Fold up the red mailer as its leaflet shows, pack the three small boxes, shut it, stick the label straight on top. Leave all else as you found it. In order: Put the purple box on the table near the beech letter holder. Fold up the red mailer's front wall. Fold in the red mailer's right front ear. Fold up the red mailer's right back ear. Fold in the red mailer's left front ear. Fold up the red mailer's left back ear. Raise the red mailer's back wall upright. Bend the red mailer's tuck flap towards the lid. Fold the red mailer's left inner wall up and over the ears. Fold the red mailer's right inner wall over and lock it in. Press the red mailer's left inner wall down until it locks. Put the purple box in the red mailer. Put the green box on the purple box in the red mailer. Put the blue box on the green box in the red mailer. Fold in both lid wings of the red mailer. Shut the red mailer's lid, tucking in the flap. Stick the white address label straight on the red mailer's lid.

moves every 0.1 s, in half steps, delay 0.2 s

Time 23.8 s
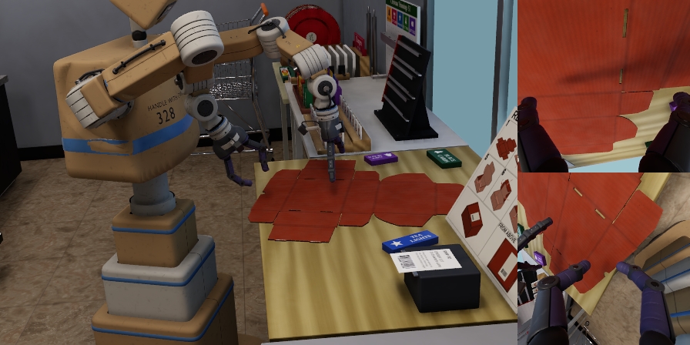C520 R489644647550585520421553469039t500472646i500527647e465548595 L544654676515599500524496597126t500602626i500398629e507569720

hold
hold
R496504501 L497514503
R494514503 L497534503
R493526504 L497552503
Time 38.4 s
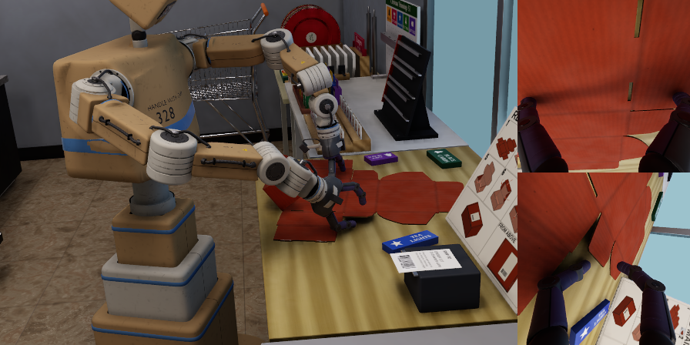C520 R548657607563560549547420537040t500472646i500528647e451599558 L545667676515599496523500597126t500601626i500398628e509578722

R498496504500498500500
R501496510
R505496520500494500500
R507494529499492501500
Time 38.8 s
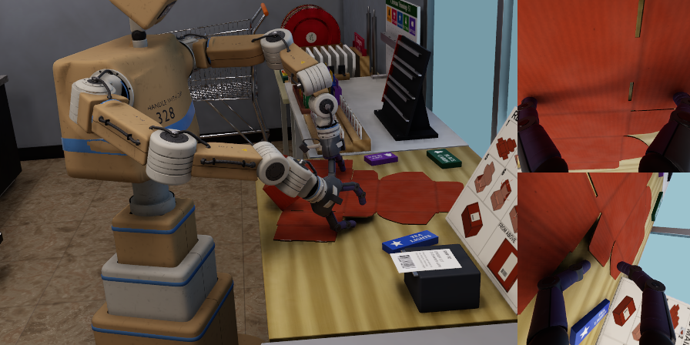C520 R548657608563560550547420537040t500472646i500528647e451599559 L545667676515599496523500597126t500601626i500398629e509578722

R509484536499488501500 Li500502502
R509470539499484501500
R508458541499482501500
R508450550496478501500
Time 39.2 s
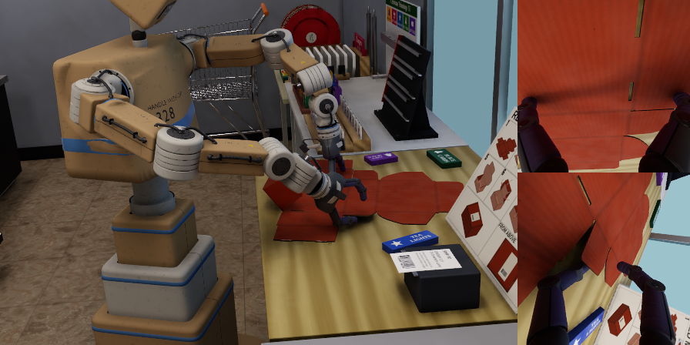C520 R549655614559561553545420541040t500471646i500528647e456597563 L545667676515599496523500597126t500601626i500398629e509578722

R509456560497476503500
R510472567497476503500
R510494570497478503500
R509516565499482501500
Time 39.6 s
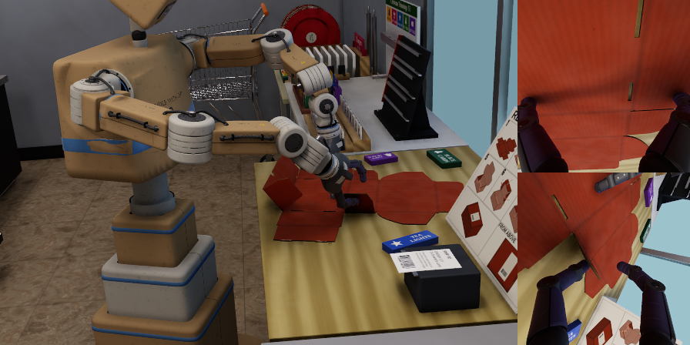C520 R552647624549563561539422549041t500471646i500528647e464590572 L545667676515599496523500597126t500601626i500398628e509578722

R508532558499486501500t500501500
R506540544499490501500
R503534530t500501500
R501526516 Lt500506494
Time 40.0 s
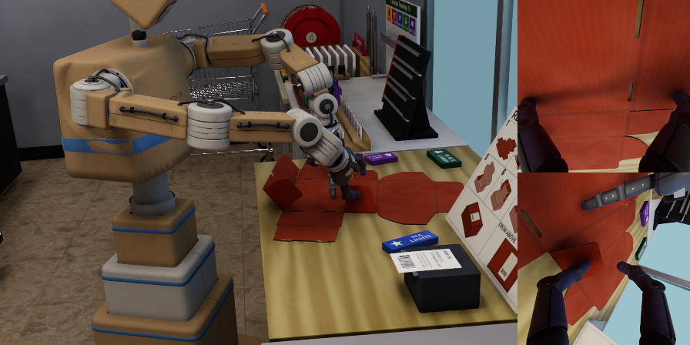C520 R554651637540564565534423554040t500471646i500528647e470592586 L545667676515599496523500597126t500601626i500397628e509578721

R498514507
hold
R494494497t500498501
R493482490t500497501
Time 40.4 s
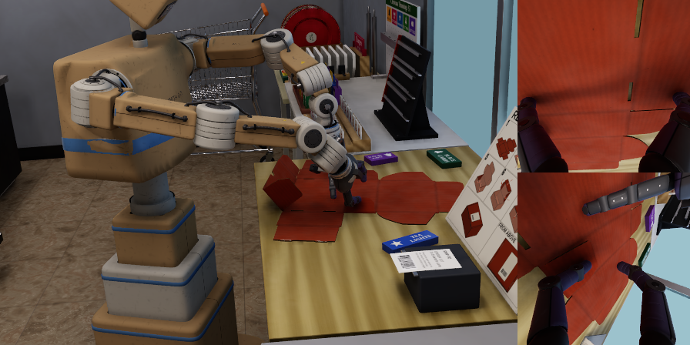C520 R555656640539564566533424555038t500474645i500528647e471594589 L545667676515599497523500597126t500601627i500397628e509578721

R492468480496502498500 L492506500
R491456470487502495500t500498501 L492500500
R487456466472502493500 L492488500
R486464470452500493500t500499500 L493472501t500504496i500503503
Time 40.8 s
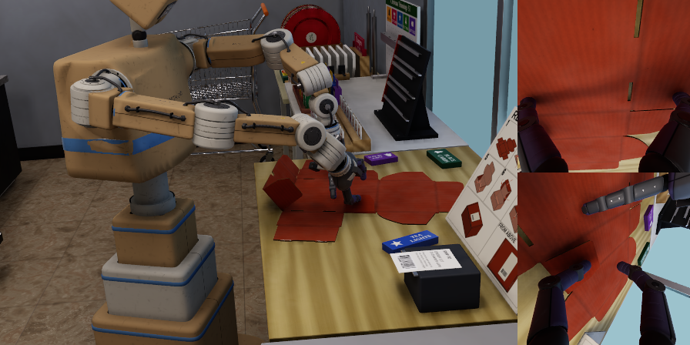C520 R554652638540566564533425557040t500472646i500528647e470590584 L545667676515599497523500597126t500601627i500397628e509577721

R472476479435496495500e508420520 L493464501t500501499
R454488491428490502500t500501499 L494468503i500499499
R432498500429484512500 L496480504t500501499i500498498
R413508510431480523500
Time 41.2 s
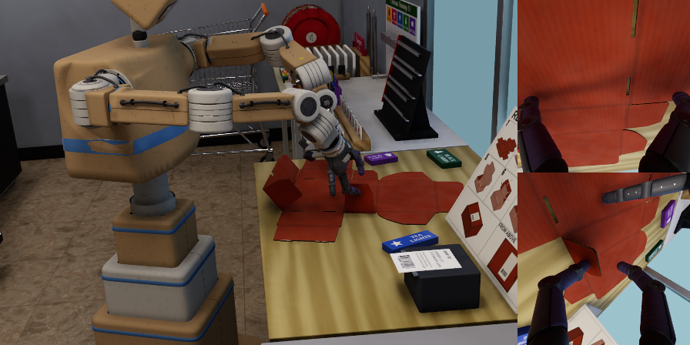C520 R550646631543582538529448580041t500471646i500528647e470576584 L544662676515599500524497597126t500601627i500400631e508574720

R415510511441482525500
R433508510457488521500 Li500499499
R454506507473492515500
hold
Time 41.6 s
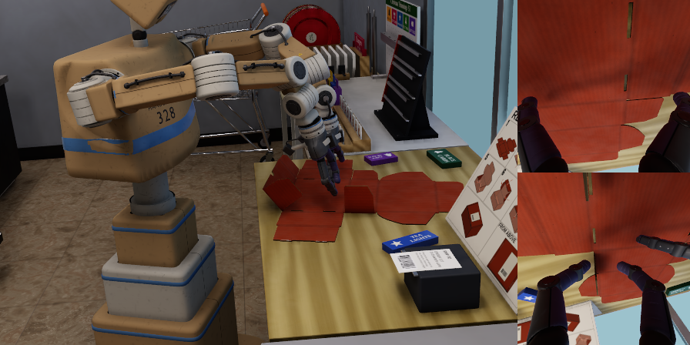C520 R535648632529596503522491597040t500472646i500528647e473567600 L544661676515599500524496597126t500602626i500398629e508573720

L497496500
hold
hold
hold
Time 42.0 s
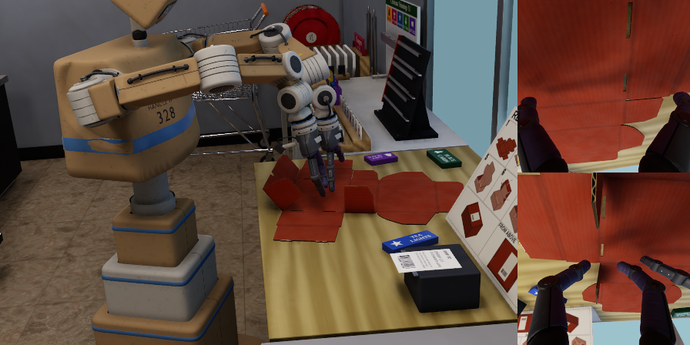C520 R531649632524597495519500598040t500472646i500528647e473566604 L544661676515599500524496597126t500602626i500398629e508573720

hold
R494498500
hold
R496498498
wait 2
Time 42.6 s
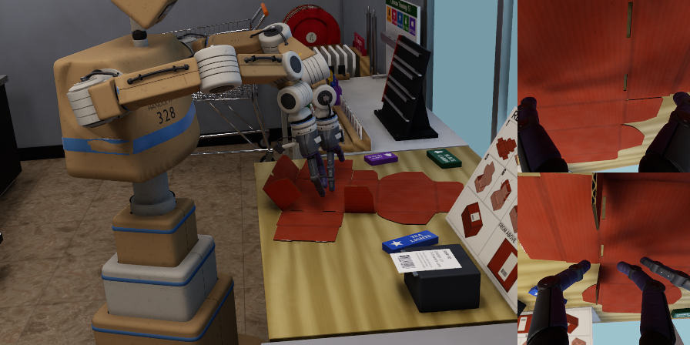C520 R530649632524597495519500598040t500472646i500528647e473566603 L544661676515599500524496597126t500602626i500398629e508573720

R493500501500500503500t500494500i500506500 L494488514499506499500t500494505i500507504
R489504502500500506500t500482500i500518500 L488476531496514498500t500488510i500513508
R484508504501500510500t500471500i500529500 L480460552492526497500t500488510i500513509
R479512506499500514500t500464500i500536500 L474446568489536497500t500488509i500512508e511452618
R477514508499500517500t500466497i500538495 L470436580489540497500t500488508i500510507e500450629
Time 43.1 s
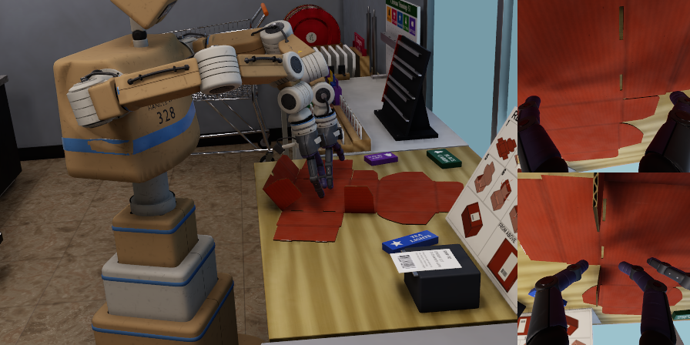C520 R529650632521598495519500598061t500460646i500538647e473567604 L543658680516599497530498595126t500594633i500406634e510569731

R476514509501500516500t500464487i500539486 L466436581489542497500t500489508i500514509
R474516505502502517500t500468480i500535481 L462440576489546497500t500490506i500513507
R474518505502502517500t500477484i500524485e500514535 L454446565489550497500t500491504i500513505
R479520503499500514500t500489490e502508534 L436464543487558498500t500491502i500513502
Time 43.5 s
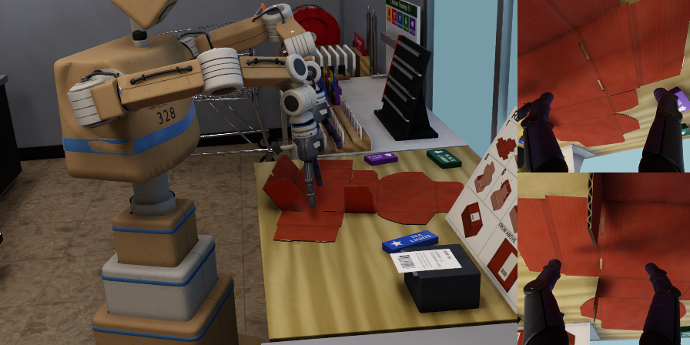C520 R525654634510599496519502598126t500415640i500584640e474570610 L537646696517597484557504582126t500580643i500420643e508560759

R483524502500500511500 L418480524486566497500t500493501i500513501
R486530499 L406492508485570495500t500495500i500511500
R492532500 L400494498485574495500t500494500i500511500
R494532497500500500500 L397498495486574494500t500491500i500511500
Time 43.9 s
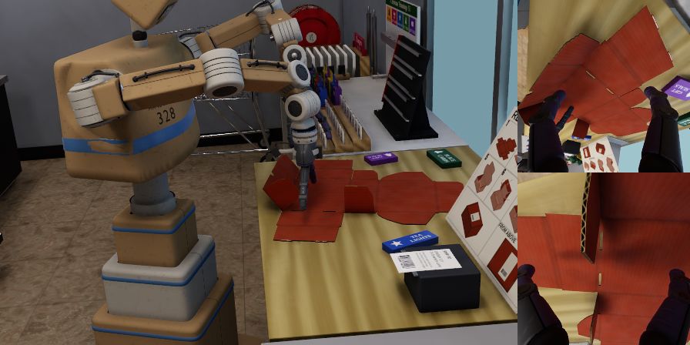C520 R521659635500600496520504598126t500399626i500601629e474573615 L523640704510594468586508551116t500569646i500437647e501561778

R496530498 L401500496486572494500t500491500i500511500e483514535
R496526498 L410500497486566497500t500491500i500510500
R496522498 L425498496489556497500t500492500i500504500
R494520497 L452498495493536498500t500493500i500504500
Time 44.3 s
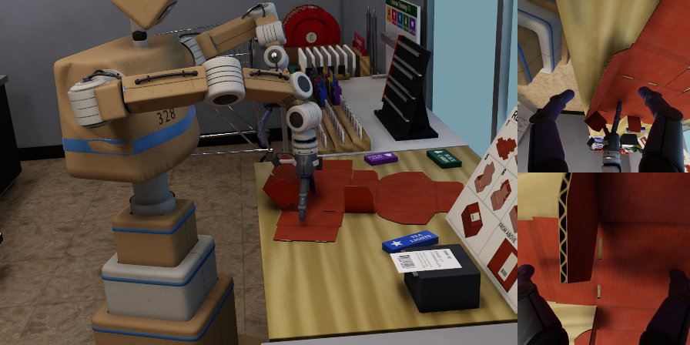C520 R521666635499600496520504598126t500399626i500601629e475577615 L503639703495590457600506501093t500559646i500449647e498564786

R496520498 L476498498497518500500t500492500
L493498498499506501500t500499500i500501500
Lt500494500i500515499
Ri500499501 L500498500t500498500i500501500
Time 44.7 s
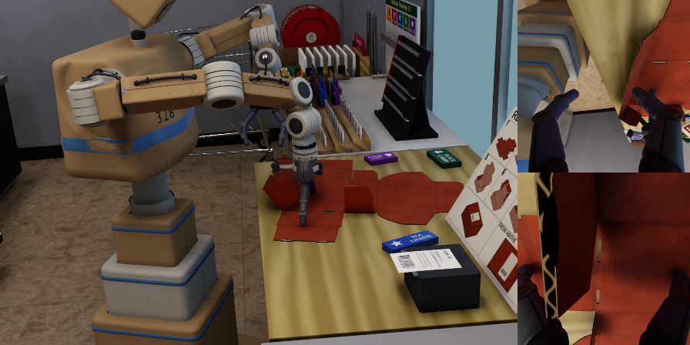C520 R521667635501600500519500598126t500398626i500603628e475578613 L494639702487588455598504478079t500549646i500454647e497566787

Lt500496500
hold
Ri500498502
hold
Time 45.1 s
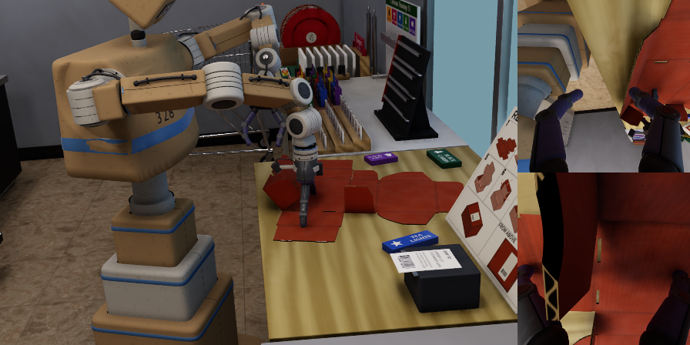C520 R521668635501600500519500598126t500398626i500604627e475578613 L494639702486588455598504478073t500546647i500457647e497566787

Ri500497502 L500498497
hold
Ri500496503
hold
hold
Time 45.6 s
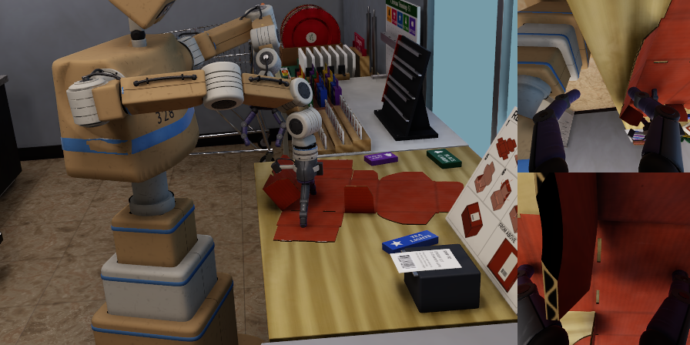C520 R521667635501600500519500598126t500398626i500603628e475578613 L494640702486588455598504478073t500546647i500455647e497566787

L497508508499504499500
L492520518499506499500
L486536532496510498500
L486548541494514497500
L497556538496514496500
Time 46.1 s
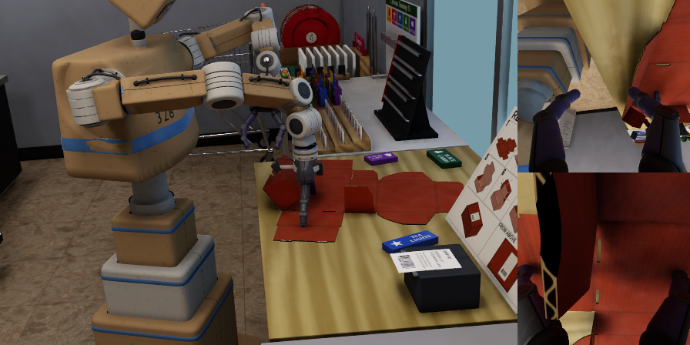C520 R521667635501600500519500598126t500398626i500603628e475578613 L493644705485588454597503474073t500546647i500455647e496569790

L515550527496510496500
R493514498 L538532508
L554514493
Rt500501501i500497503 L562494472e531488463
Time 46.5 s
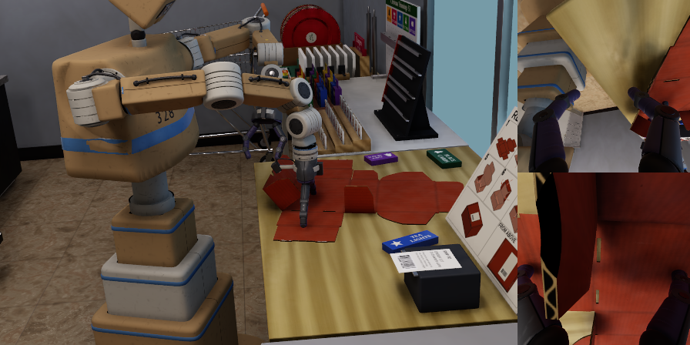C520 R521667635501600500519500598126t500398626i500603628e475578613 L495654711483586452594500467073t500545647i500455647e493576795

L558480460e534478452
Ri500496503 L549478444t500501499
L536482433
L515494428t500502499
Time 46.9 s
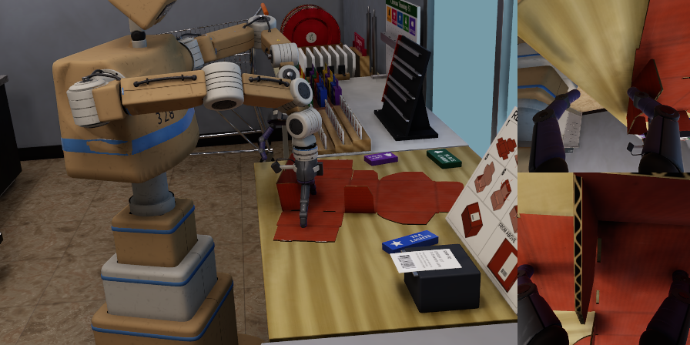C520 R521667635501600500519500598126t500398626i500604628e475578613 L508652704483586453594500467072t500544646i500455647e500573786

L498502425
Ri500496503 L478512430t500506501
L465520439t500505501
Rt500502501 L459526462
